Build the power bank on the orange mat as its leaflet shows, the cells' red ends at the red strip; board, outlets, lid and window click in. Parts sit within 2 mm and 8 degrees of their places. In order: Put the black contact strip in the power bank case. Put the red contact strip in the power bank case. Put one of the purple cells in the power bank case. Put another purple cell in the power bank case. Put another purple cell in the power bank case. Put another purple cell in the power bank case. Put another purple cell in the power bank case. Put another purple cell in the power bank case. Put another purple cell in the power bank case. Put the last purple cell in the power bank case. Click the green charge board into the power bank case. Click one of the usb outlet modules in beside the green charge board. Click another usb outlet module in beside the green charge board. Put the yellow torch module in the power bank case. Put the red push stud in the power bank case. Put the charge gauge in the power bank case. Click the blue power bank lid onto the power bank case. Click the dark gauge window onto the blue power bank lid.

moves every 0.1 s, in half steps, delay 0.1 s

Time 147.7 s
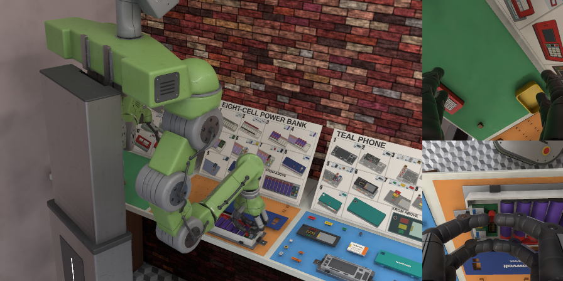C526 R542748590508599511414501552004t519490631i518510631m482506629r482494629e488702526 L441727701500600500596500528126t518574647i518426647m482426647r482574647e434684627

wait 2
Rt500503498i500495497m500497498r500503498
Rt500500501i500499500m500499500r500501500
Rt500499500i500501500m500501500r500499500
Rt500498500i500502500m500502500r500498500
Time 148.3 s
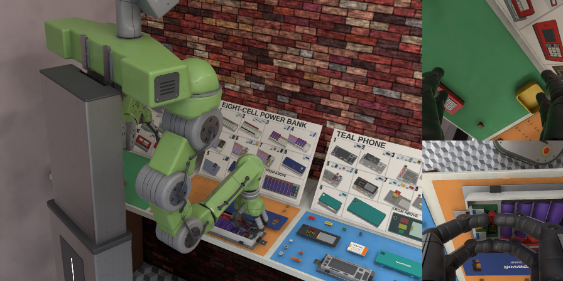C526 R542748590508599511414501552004t519490631i518510631m482506630r482493630e488702526 L441727701500600500596500528126t518574647i518426647m482426647r482574647e434684627

Rt500497500i500503500m500502500r500498500
Rt500496500i500504500m500503500r500497500
Rt500498500m500505500r500495500
R498498499
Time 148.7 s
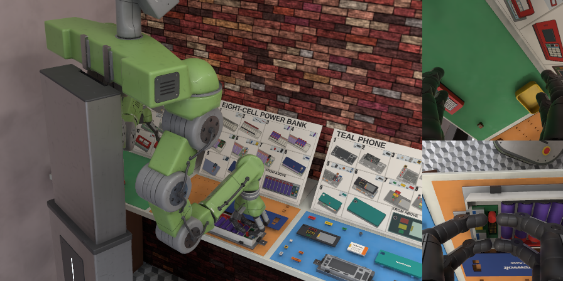C526 R542748590508599511414501552011t519486631i518513631m482509630r482491630e488702526 L441727701500600500596500528126t518574647i518426647m482426647r482574647e434684627

Rm500503501r500497501
Rm500502501
R498494504t500499500i500501500m500503501r500497501
R496484512t500499499r500498500
